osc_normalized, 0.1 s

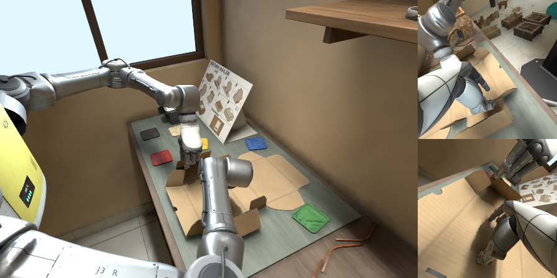R 593 -26 26, 0 0 -100, -1 100 0, 62, tips 10 -2 134, 16 104 135, 7 47 80, -11 43 72. L 530 101 124, -18 21 -96, 4 98 20, 13, tips 15 -30 134, 17 -72 136, 7 -47 80, -11 -43 71. Base. Camera 362 -557 690, 31 76 -58, 91 -42 -6

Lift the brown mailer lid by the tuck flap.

[0.000, 0.000, 0.000, 0.000, 0.000, 0.000, 0.09, 0.000, 0.000, 0.000, 0.000, 0.000, 0.000, 0.000, 0.000, 0.000, 0.000, 0.000, 0.000, 0.119, 0.001, 0.012, -0.004, -0.038, 0.000, 0.74, 0.000, 0.000, 0.000, 0.000, 0.000, 0.000, 0.000, 0.000, 0.000, 0.000, 0.000, 0.000, 0.000, 0.000, 0.000]
